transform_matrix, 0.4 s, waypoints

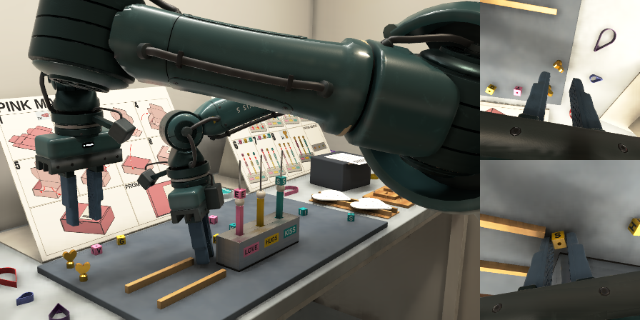R 467 101 28, -15 -9 -98, 48 -88 1, 18. L 545 272 122, 1 -1 -100, 7 100 -1, 25. Base. Camera -101 686 370, 63 -75 -22, -76 -65 1
right matrix: 0.864 0.480 -0.150 0.467 0.472 -0.877 -0.088 0.101 -0.174 0.005 -0.985 0.028; gripper: 0.018
left matrix: -0.997 0.071 0.008 0.545 0.071 0.997 -0.008 0.272 -0.009 -0.007 -1.000 0.122; gripper: 0.025
base: 0.000 0.000 0.000

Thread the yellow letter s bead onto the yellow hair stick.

right matrix: 0.865 0.479 -0.150 0.467 0.471 -0.878 -0.088 0.101 -0.174 0.005 -0.985 0.046; gripper: 0.009
left matrix: -0.997 0.071 0.008 0.546 0.071 0.997 -0.008 0.272 -0.009 -0.008 -1.000 0.122
